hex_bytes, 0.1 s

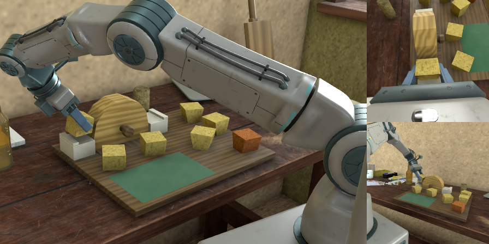R -223 472 1047, 45 81 38, 65 -1 -76, 51. Camera 569, 2 40 91, 100 -5 0

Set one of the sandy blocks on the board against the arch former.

7F17FE82880080080098E
